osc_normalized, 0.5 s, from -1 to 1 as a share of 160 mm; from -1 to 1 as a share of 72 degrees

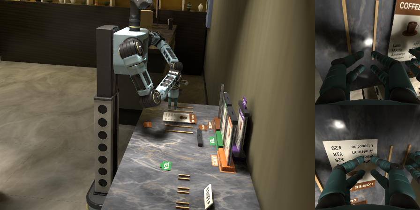R 291 100 74, 0 22 -98, -2 98 22, 14, tips 18 -15 131, 19 15 131, -19 15 131, -19 -14 131. L 290 240 73, 1 -22 -97, 2 -97 22, 14, tips 19 15 131, 19 -15 131, -19 -15 131, -19 15 131. Base. Camera 381 -1872 782, -9 94 -34, 99 11 5

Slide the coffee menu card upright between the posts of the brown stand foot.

[0.011, -0.022, -0.001, 0.002, 0.001, 0.000, 0.75, 0.000, 0.000, 0.000, 0.000, 0.000, 0.000, 0.000, 0.000, 0.000, 0.000, 0.000, 0.000, 0.007, -0.023, 0.004, 0.000, 0.001, 0.000, 0.75, 0.000, 0.000, 0.000, 0.000, 0.000, 0.000, 0.000, 0.000, 0.000, 0.000, 0.000, 0.000, -0.092, 0.169, -0.002]
